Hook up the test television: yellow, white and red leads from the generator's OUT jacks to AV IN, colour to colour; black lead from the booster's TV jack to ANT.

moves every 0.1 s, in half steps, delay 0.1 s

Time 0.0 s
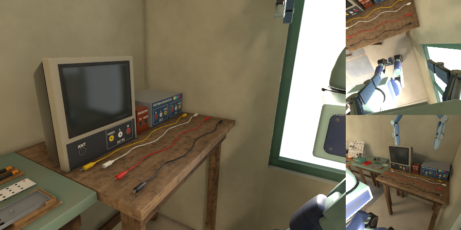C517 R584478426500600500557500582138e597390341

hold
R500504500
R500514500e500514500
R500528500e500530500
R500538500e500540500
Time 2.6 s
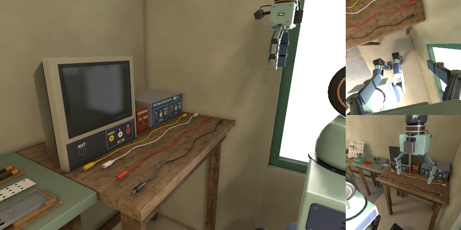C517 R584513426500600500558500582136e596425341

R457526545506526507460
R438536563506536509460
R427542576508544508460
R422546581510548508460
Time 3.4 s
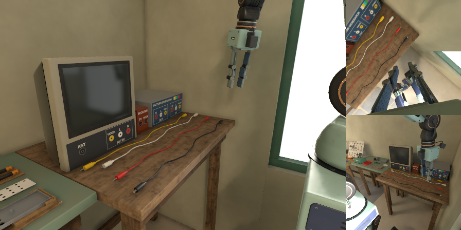C517 R558529453494599512593501537027e578428364

R417546578515550505500
R417546578515550503500
R417548580515550501500
R417548578516550500500
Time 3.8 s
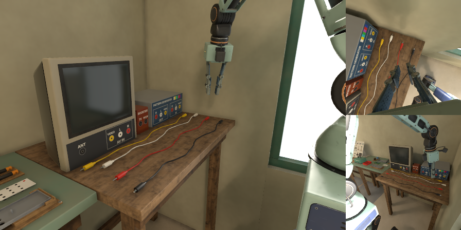C517 R541539471499597524600501500024e562435377

R419548576516548498500
R424546572514544497500
R436548570512536497500
R456546559508524500500
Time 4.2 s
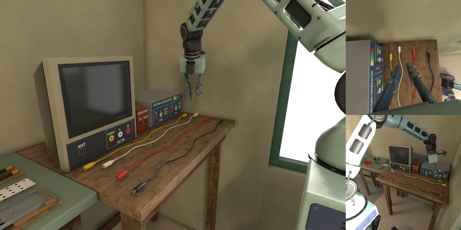C517 R523549488512594531593500464024e541452388

R473544551506514501500
R487534542504506501500
R494528530
R500518518
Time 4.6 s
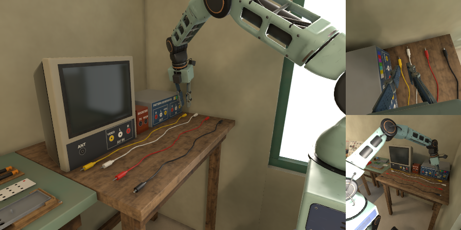C517 R516559500517593533588501453024e533467397

R498508511
R498502502500500500500
hold
hold
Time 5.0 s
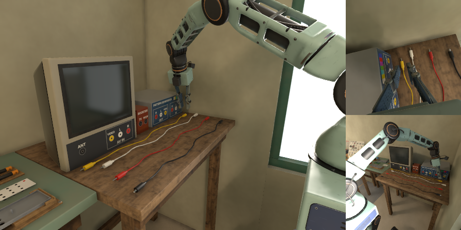C517 R516561502516593534588502453024e533470400

hold
R500506502
R501514504
R502528508
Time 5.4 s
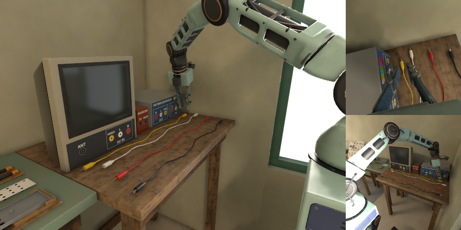C517 R516562502516593534588502453024e533470400

R503538512
R502538510
R499532504
R498520500
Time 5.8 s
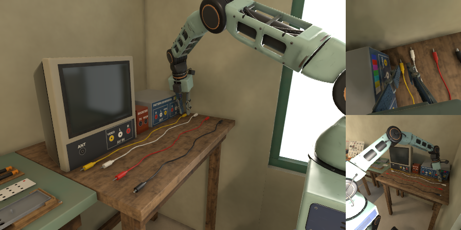C517 R517570505516593533588502453024e532474403

R500512500
hold
hold
hold
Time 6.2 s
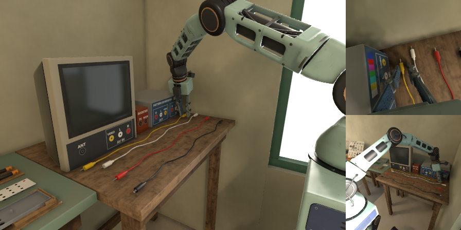C517 R516572504516593534588502453024e532476403

R500500500
R500504500
R500506500
R500506500
R500506500
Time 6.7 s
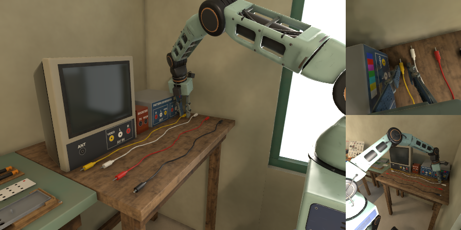C517 R516572504516593534588502453024e532476403

hold
R500508500
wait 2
R498506500500500500494
R494506501500500500476
hold
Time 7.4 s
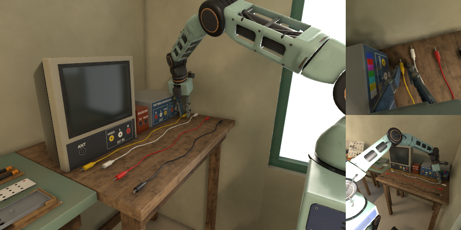C517 R516573504517593534588501452019e531476403

hold
hold
R498502500
R500498498500498500500
